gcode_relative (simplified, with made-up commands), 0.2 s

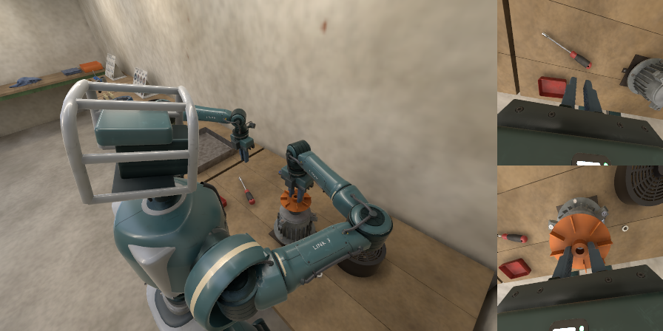R 446 -41 242, 0 1 -100, 0 -100 -1, 29. L 457 276 255, 1 -1 -100, 1 -100 1, 15. Base. Camera -29 -423 869, 46 64 -61, 76 -64 -10

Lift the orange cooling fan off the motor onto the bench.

T1 G91 G1 X-4.2 Y-21.2 Z18.5 A0.0 B0.0 C0.0 S0.0
